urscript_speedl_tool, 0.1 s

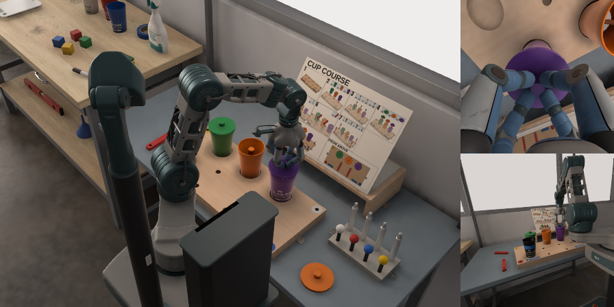R 170 1073 1129, 0 100 0, 55 0 83, 17, tips 0 -18 157, 18 0 157, 0 18 156, -17 0 157. Base. Camera 1226, 0 68 74, 100 0 0

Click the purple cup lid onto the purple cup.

speedl(in_tool([0.000, 0.001, 0.024, 0.00, 0.00, 0.00]), a=5)
rq_move(253)
set_thumb([0.000, 0.000, 0.000])
set_index([0.000, 0.000, 0.000])
set_middle([0.000, 0.000, 0.000])
set_ring([0.000, 0.000, 0.000])
set_base([0.000, 0.000, 0.00])
